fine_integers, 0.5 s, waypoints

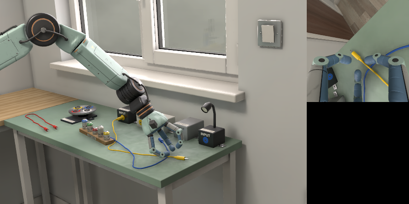R 594 -345 28, 27 -53 -81, -36 72 -59, 35, tips 0 -25 133, 22 13 133, -22 13 133. Base. Camera -295 -1435 601, 58 77 -27, 79 -61 -6
59416,-34547,2794,-6504,27792,-9114,3459,0,-2506,13279,2177,1291,13255,-2208,1279,13257,0,0,0

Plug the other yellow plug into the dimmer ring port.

59821,-35348,1382,-6534,27874,-8946,1782,0,-1785,13275,1397,808,13261,-1426,814,13259,-8,-4,-1
